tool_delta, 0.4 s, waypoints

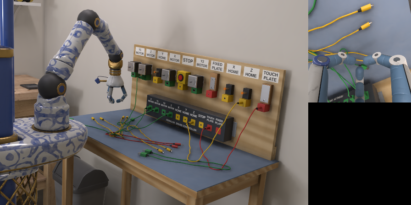R -174 479 2002, 2 100 3, 36 -4 93, 18, tips 0 -17 133, 14 8 133, -15 9 132. Base. Camera 582, 2 23 97, 100 -7 0

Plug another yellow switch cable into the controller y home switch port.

R473547531505501487499t500500500i500500500m500500500 B500500500
